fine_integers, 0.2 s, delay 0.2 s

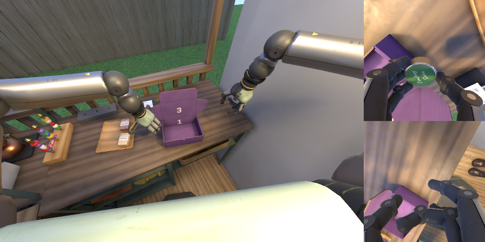R 524 -307 203, 14 11 -98, -75 -63 -18, 6, tips 0 -45 145, 23 15 147, 0 -21 98, -23 14 147. L 512 104 123, 18 -14 -97, 63 78 0, 46, tips 0 27 148, 23 -31 153, 0 -37 149, -23 -26 150. Base. Head -7 53. Camera 129 -10 657, 59 -7 -80, -12 -99 0
52391,-30678,20322,-26983,12606,-1152,607,0,-4525,14492,2303,1514,14700,0,-2148,9764,-2303,1436,14678,51222,10440,12302,9710,27513,-1100,4635,0,2661,14796,2303,-3137,15258,0,-3744,14896,-2303,-2571,14987,0,0,0,-1252,9250

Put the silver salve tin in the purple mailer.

52422,-30730,20299,-26973,12600,-1144,604,0,-4571,14493,2303,1492,14696,0,-2169,9773,-2303,1378,14724,52855,864,12175,3084,29015,-427,3164,0,1070,14391,2303,-2627,15217,0,-2243,14667,-2203,-1591,14783,-2,-6,-5,-1273,9273
